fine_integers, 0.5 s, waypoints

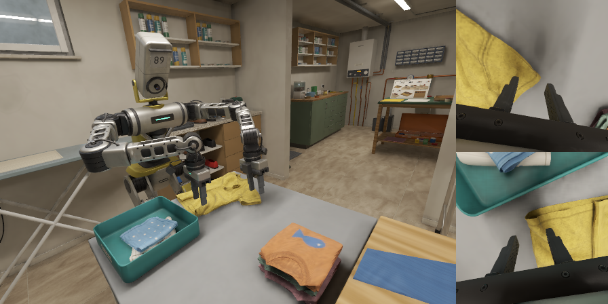R 485 -104 72, 0 0 -100, -99 15 0, 46. L 585 97 56, 13 -2 -99, 98 -14 13, 44. Base. Camera 1044 -481 460, -69 66 -31, 71 70 -7
48524,-10355,7228,-20499,23799,-57,4599,58523,9684,5620,22908,19904,1246,4400,0,0,0

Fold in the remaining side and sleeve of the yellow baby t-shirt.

48277,-10729,2492,-20608,23707,-44,3999,59767,9453,2021,19492,22440,-2687,3975,3,8,2
